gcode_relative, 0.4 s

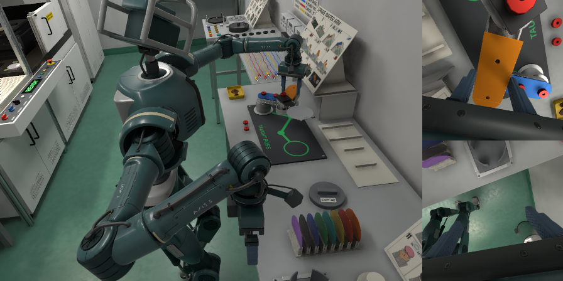R 284 -445 263, 0 0 -100, -1 -100 0, 110. L 519 374 164, 0 0 -100, -88 47 0, 55. Base. Camera 260 -862 837, -7 80 -60, 100 3 -9

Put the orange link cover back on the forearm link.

T2 G91 G1 X0.1 Y-0.6 Z-11.0 A0.0 B0.0 C0.0 S39.8
